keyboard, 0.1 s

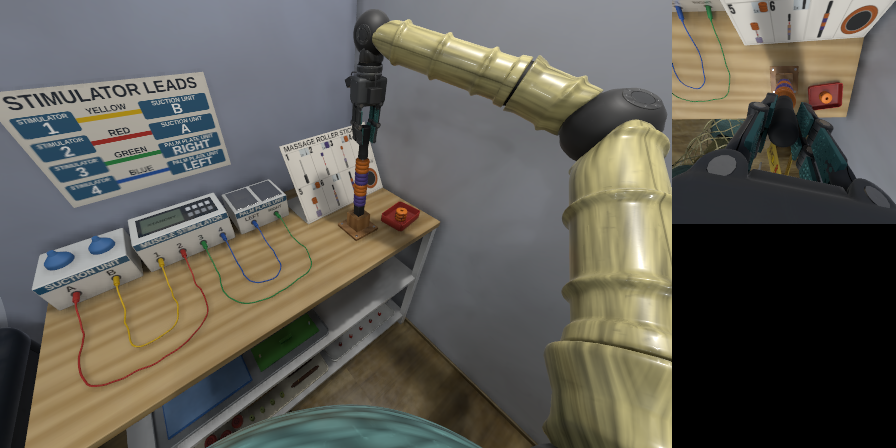R 82 261 708, 0 100 0, 94 0 33, 29. Head -9 40. Camera 616, 0 65 76, 100 0 0

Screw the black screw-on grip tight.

> e11 x10
